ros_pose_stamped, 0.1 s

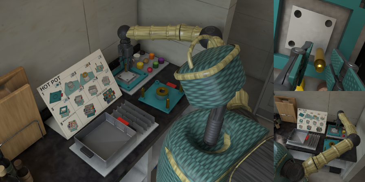R 901 -320 73, 0 0 -100, 98 21 0, 35. Base. Camera -230 523 1121, 58 -47 -67, -64 -77 -1
pose: {position: {x: 0.9015, y: -0.3197, z: 0.0731}, orientation: {x: 0.629, y: 0.778, z: -0.001, w: 0.001}}
gripper: {position: 0.0349}
base: {forward: 0.0000, left: 0.0000, turn_left: 0.000}

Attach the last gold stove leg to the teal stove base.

pose: {position: {x: 0.9011, y: -0.3196, z: 0.0707}, orientation: {x: 0.629, y: 0.778, z: 0.000, w: 0.002}}
base: {forward: -0.0001, left: 0.0000, turn_left: 0.000}
